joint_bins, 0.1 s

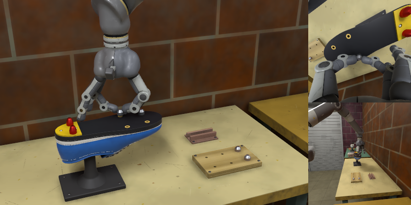R joints -15 47 8 81 -24 61 -32, 664 222 180, 0 0 -100, 76 65 0, 10, tips 0 -19 158, 30 94 176, 0 15 160, -30 95 177. Torso joints 827. Base. Camera -113 767 626, 70 -59 -41, -65 -76 -1

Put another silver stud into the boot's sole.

128 128 128 128 128 128 128 0 128 128 128 128 128 128 128 128 128 128 128 128 128 128 128 128
